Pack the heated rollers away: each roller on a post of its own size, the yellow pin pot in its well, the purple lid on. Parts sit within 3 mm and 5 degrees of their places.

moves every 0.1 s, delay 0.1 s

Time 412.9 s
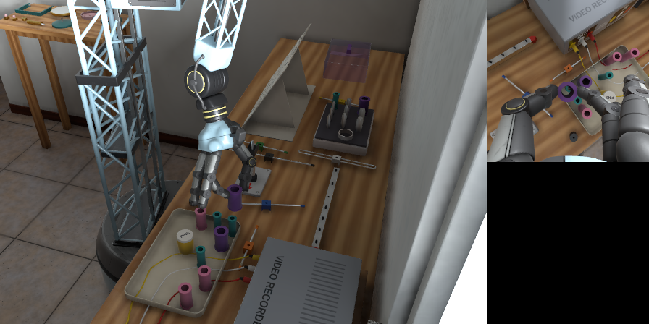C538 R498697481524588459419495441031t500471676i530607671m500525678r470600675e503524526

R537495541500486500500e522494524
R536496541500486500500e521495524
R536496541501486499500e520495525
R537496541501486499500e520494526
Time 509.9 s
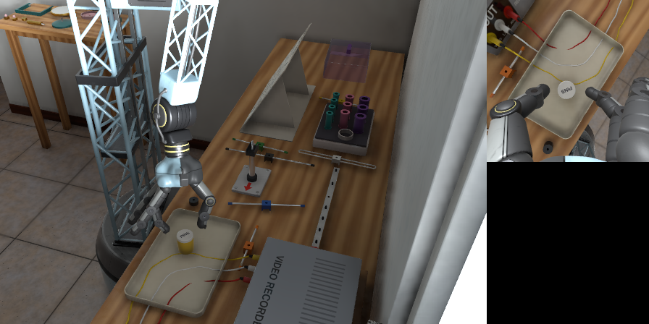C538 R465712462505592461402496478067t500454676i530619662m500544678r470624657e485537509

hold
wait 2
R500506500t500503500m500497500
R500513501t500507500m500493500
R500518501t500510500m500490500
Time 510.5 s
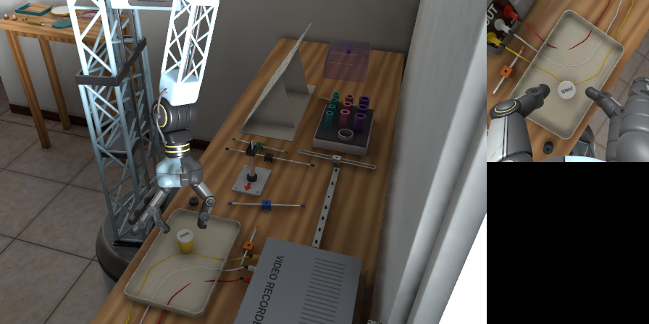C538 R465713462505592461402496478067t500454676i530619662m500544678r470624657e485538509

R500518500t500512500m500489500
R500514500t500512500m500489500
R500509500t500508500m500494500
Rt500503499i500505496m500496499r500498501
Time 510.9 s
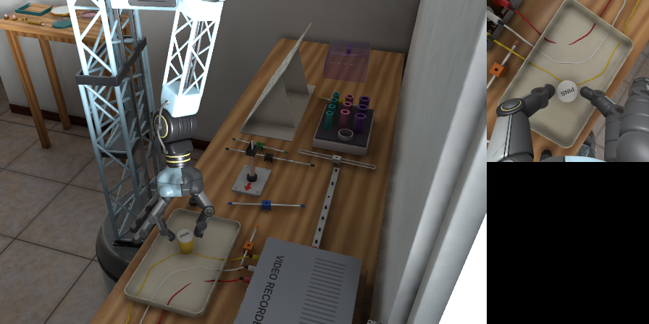C538 R465720462505592461402496478043t500466676i530619662m500532678r470624657e486545507

Rt500504499i500502499m500492498r500493505
R500500500t500506498i500497503m500489497r500493506
Ri500492506r500492506
Rt500507498i500492506m500489497r500492506
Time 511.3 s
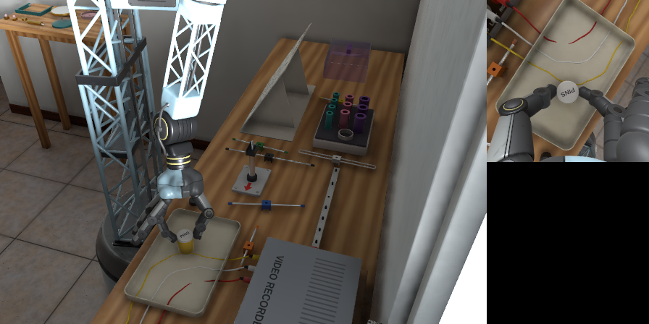C538 R465721462505592461402496478038t500468675i530620661m500529677r470619661e486546507

Ri500493505r500492506
R500499500r500492505
R500496500i500499500r500492505
R500491500i500501499r500492505e505493504
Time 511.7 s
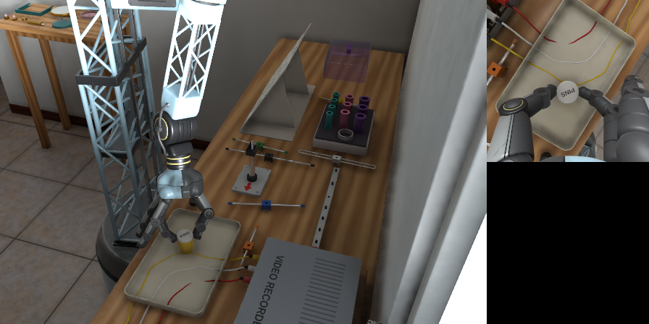C538 R465721462505592461402496478037t500468675i530607671m500529677r470610668e486546507

R501484501r500492505e504486506
R504478504500498500500r500491504e501479507
R511476510500495500500e504476510
R521476517500491500500r500495502e511476515
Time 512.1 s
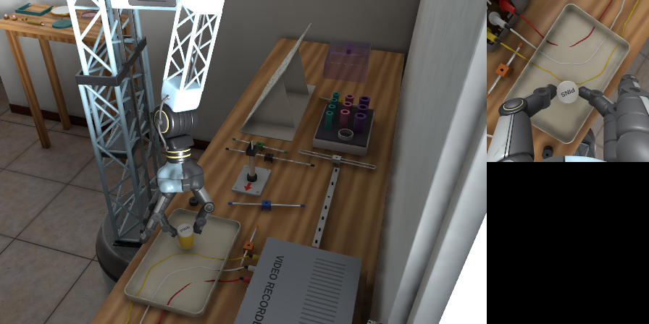C538 R466715463505592461403496477037t500468675i530603673m500529677r470600674e487540509

R533481525500488501500e520480519
R540485530500487500500e525484522
R542489532500486500500e527488523
R542491533500485500500e527490523
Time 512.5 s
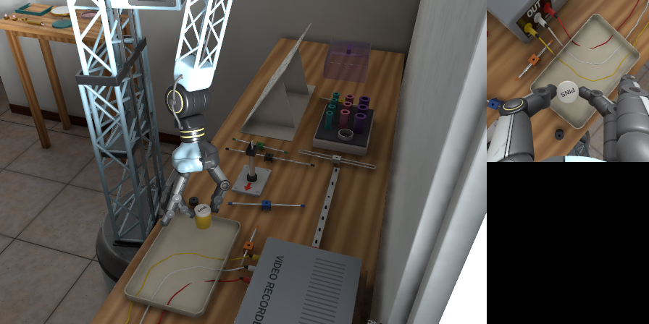C538 R479707472511592462408496462037t500468675i530603673m500529677r470595676e495531517

R543492533500484500500e525491523
R543493533500483500500e523491523
R543492533500483500500e521491523
R542491532501483500500e519490523
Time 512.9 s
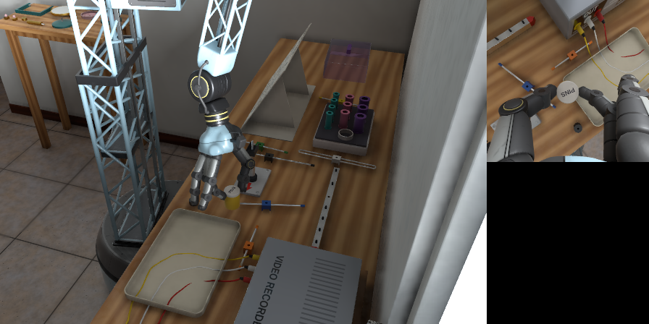C538 R497703487519592466419495441037t500468675i530603673m500529677r470595676e507527527

R542492533501482499500e519491523
R542493533500482499500e517492523
R542492533500482500500e515490523
R542492534501481500500e514490523
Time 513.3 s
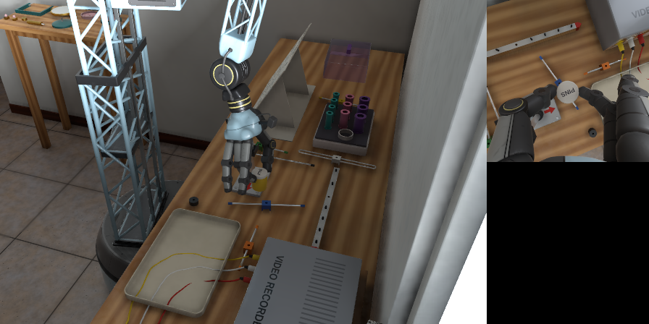C538 R515700501528592472437495422037t500468675i530603673m500529677r470595676e516523538

R541492535501481500500e513490523
R540492535500481500500
R540492535500481500500
R539492536501482500500
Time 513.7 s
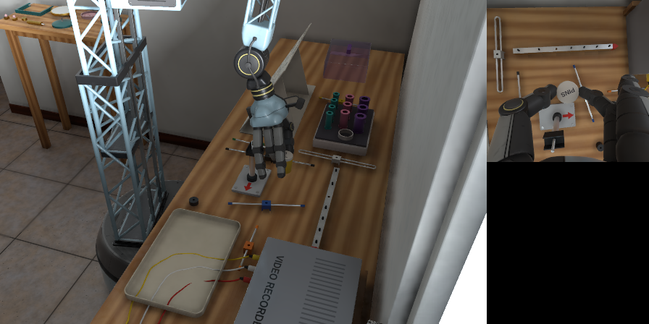C538 R533696517534592481462495408037t500468675i530603673m500529677r470595676e522519549

R539492536501482499500
R539492537500482499500e508491520
R537492538500482500500e508492521
R537492540501482500500e506492519
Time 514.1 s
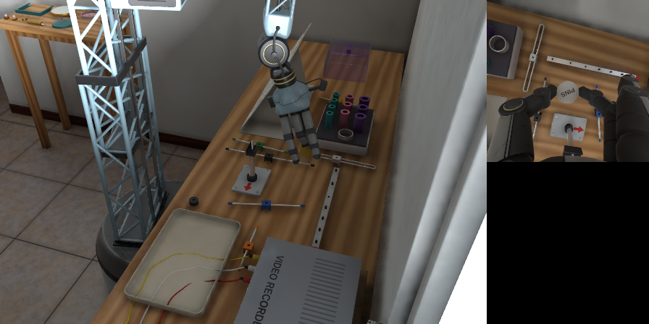C538 R550693532538592491488495401037t500468675i530603674m500529677r470595676e525515558

R535492540501483500500e504492516
R535492540500483499500
R535492541500484500500
R534492542501485500500
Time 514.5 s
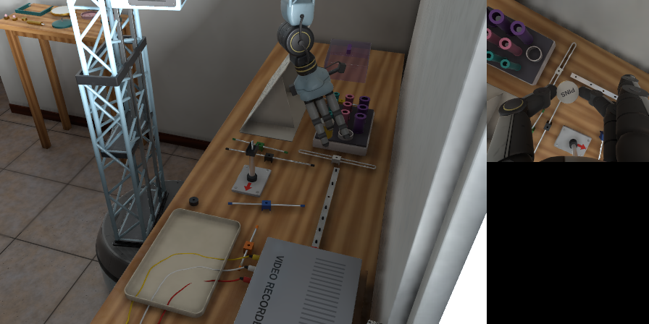C538 R565690550539592501514495401037t500468675i530603674m500529677r470595676e528512566

R533493540501486500500
R530496537500487500500
R527501533500489499500e507505510
R522506528501491499500e509509508
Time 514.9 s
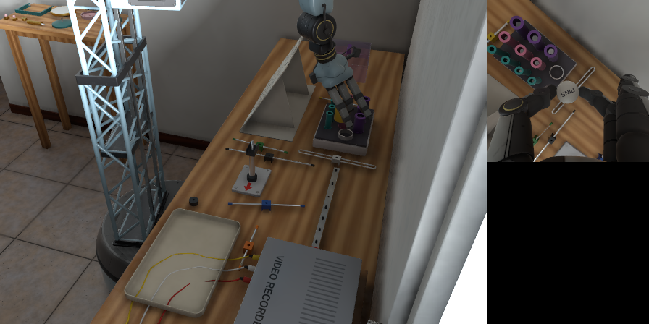C538 R579687568538592510534496406037t500468675i530603674m500529677r470595676e529510570

R515512519501494500500e510513504
R508515510500496500500e510515502
R503514504e509514502
R501509501e506508502
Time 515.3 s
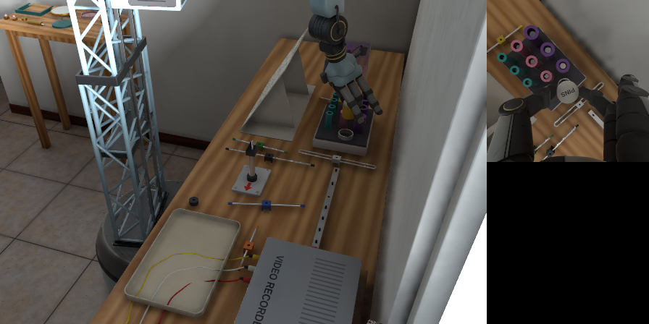C538 R586692577537592514544496410037t500468675i530603674m500529677r470595676e533515573

R500504500e503504501
Re501501501
hold
hold
